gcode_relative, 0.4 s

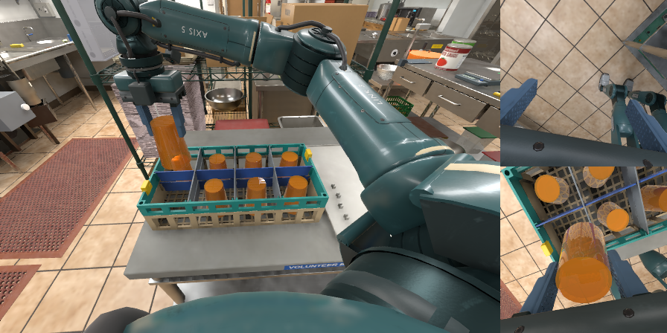R 517 -93 292, -1 0 -100, -63 -78 1, 58. L 374 433 257, 0 0 -100, 0 -100 0, 110. Base. Head -33 42. Camera 99 -46 519, 62 -41 -67, -55 -84 0

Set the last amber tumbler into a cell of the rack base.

T1 G91 G1 X10.4 Y32.4 Z-59.8 A0.0 B0.0 C0.0 S52.3
